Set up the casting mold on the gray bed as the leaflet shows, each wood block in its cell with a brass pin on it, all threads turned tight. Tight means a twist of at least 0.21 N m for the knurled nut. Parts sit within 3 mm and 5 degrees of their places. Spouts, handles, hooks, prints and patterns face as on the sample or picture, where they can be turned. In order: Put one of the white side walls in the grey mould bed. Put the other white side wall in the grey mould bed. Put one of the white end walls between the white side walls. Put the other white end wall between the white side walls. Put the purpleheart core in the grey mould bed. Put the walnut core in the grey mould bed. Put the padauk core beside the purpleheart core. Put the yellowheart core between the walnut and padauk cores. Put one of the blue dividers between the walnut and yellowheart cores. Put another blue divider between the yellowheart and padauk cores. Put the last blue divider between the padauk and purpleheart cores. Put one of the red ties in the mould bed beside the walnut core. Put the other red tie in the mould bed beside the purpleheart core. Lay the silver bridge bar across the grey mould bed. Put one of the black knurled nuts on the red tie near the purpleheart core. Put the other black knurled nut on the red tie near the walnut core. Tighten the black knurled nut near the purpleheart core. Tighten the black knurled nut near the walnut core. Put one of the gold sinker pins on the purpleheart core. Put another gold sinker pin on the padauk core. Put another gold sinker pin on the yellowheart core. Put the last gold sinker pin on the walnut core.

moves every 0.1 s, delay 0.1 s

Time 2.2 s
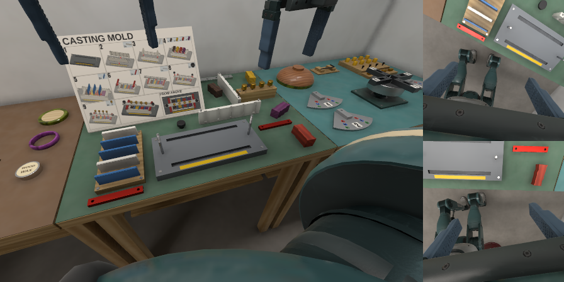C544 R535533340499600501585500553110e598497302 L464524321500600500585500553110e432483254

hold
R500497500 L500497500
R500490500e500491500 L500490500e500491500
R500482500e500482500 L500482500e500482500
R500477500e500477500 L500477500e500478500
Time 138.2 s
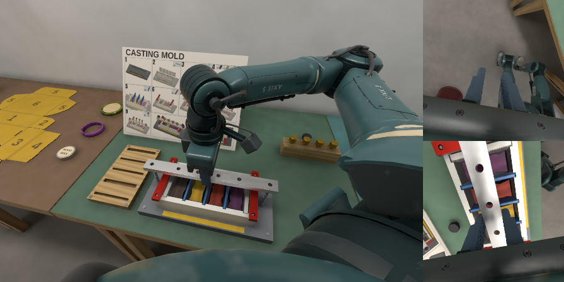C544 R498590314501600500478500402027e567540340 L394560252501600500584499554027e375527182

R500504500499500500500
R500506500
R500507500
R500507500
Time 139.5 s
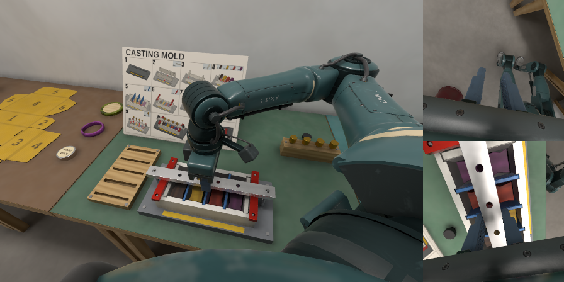C544 R498597314501600499478499402027e568544340 L394560252501600500584499554027e375527182

R500501500500500500517
hold
hold
hold
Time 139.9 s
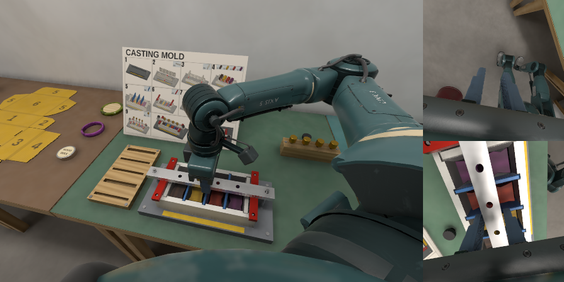C544 R498597314501600499478500402036e568544340 L394560252501600500584499554027e375527182

hold
hold
R500494500
R500487500
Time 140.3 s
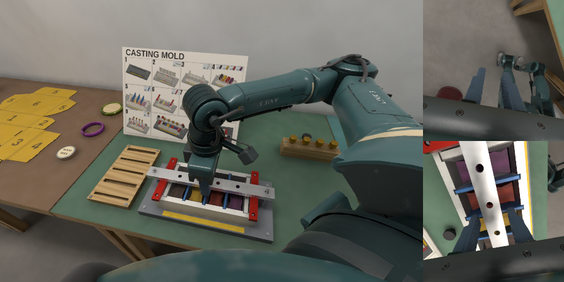C544 R498597314501600499478500402044e568544340 L394560252501600500584499554027e375527182

R500478503500498499500
R500472510500495499500
R501474523500488500500
R502479534500481500510
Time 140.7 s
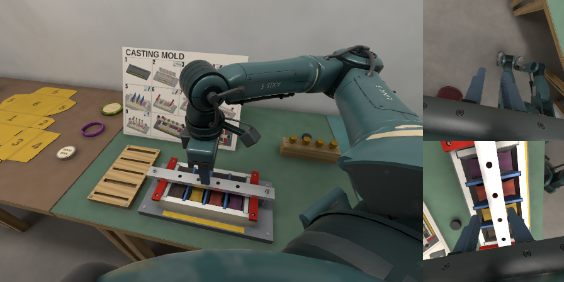C544 R498587317501600500484500401044e568541340 L394560252501600500584499554027e375527182

R502483540500478500500
R501486541500478500500
R501494534500481500500
R501503523500486500500
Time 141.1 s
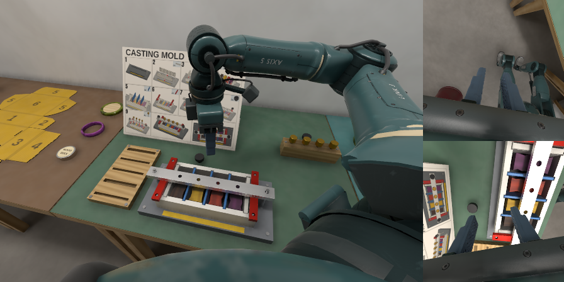C544 R499581332501600500511500401054e571538338 L394560252501600500584499554027e375527182

R501510511500493500500
R500512504
R500508501
hold
